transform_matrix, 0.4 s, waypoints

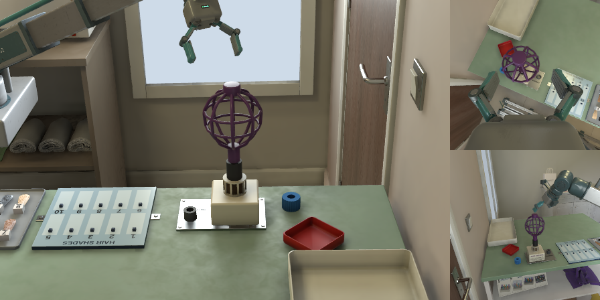R 792 -510 378, 27 -63 -73, -91 -42 2, 96. Camera 861 -1924 899, -4 88 -47, 100 2 -3
matrix: 0.318 -0.909 0.271 0.792 -0.658 -0.417 -0.627 -0.510 0.683 0.021 -0.730 0.378; gripper: 0.096

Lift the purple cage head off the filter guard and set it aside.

matrix: 0.285 -0.926 0.247 0.821 -0.700 -0.377 -0.606 -0.522 0.655 0.000 -0.756 0.381
